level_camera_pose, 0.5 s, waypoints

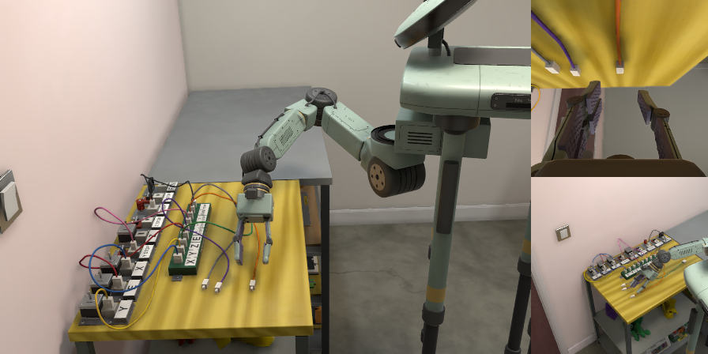R -63 685 1058, -8 63 -77, 99 0 -11, 50. Base. Camera 754, -2 42 91, 100 5 0
R484671515492563423599500489050 B500500500

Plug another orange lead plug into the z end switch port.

R484678512492563423600500490018
